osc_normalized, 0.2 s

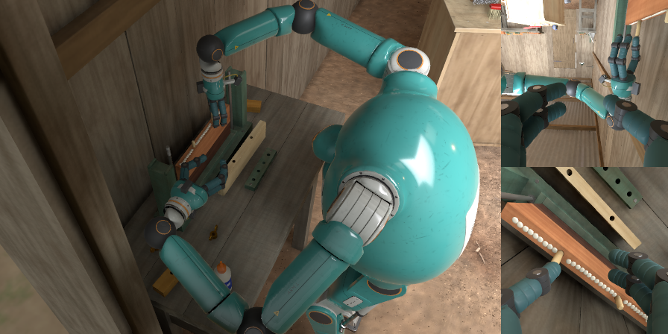R 521 -58 227, 0 0 -100, -70 71 -1, 50, tips 0 -34 145, 12 33 147, -12 33 146. L 410 162 288, -2 -100 -2, 100 -2 2, 38, tips 0 29 146, 12 -27 147, -12 -27 147. Base. Camera -11 824 1162, 28 -60 -75, -91 -42 0

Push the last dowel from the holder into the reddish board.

[-0.009, 0.001, -0.029, 0.000, 0.000, 0.000, 0.21, 0.000, 0.000, 0.000, 0.000, 0.000, 0.000, 0.000, 0.000, 0.000, 0.000, 0.000, 0.000, 0.000, 0.000, 0.000, 0.39, 0.000, 0.000, 0.000, 0.000, 0.000, 0.000, 0.000, 0.000, 0.000, 0.000, 0.000, 0.000]
